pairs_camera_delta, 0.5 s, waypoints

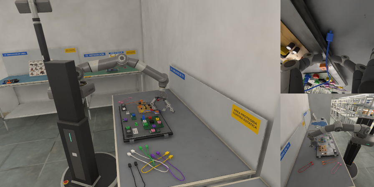R 165 150 1523, -13 99 6, 96 14 -24, 20, tips 0 -23 157, 30 125 156, 0 20 160, -30 125 156. Base. Camera 739, -6 -93 -36

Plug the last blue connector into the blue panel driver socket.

position x=+0 y=+2 z=+1 rotation rx=-0.1 ry=+0.0 rz=-0.1 grip=-13 thumb thumb_x=+0 thumb_y=+5 thumb_z=+1 index index_x=+0 index_y=+0 index_z=+0 middle middle_x=+0 middle_y=-9 middle_z=+0 ring ring_x=+0 ring_y=+0 ring_z=+0 | base forward=+0 left=+0 turn_left=+0.0
